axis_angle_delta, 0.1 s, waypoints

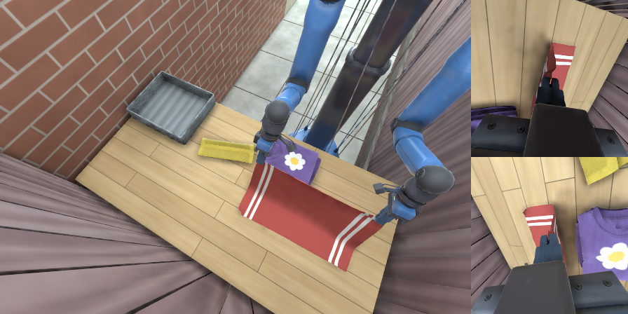R 499 -198 208, 36 0 -93, -93 0 -36, 2. L 498 251 208, 36 1 -93, 93 0 36, 2. Base. Camera 827 -95 977, -35 -23 -91, -50 87 -3

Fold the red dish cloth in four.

right position: 0.0 0.0 -3.4; rotation: 0.15 -0.99 -0.02 0.1; gripper: 0.1
left position: 0.0 0.0 -3.4; rotation: 0.43 -0.90 -0.09 0.1; gripper: 0.0
base: 0.0 0.0 0.0
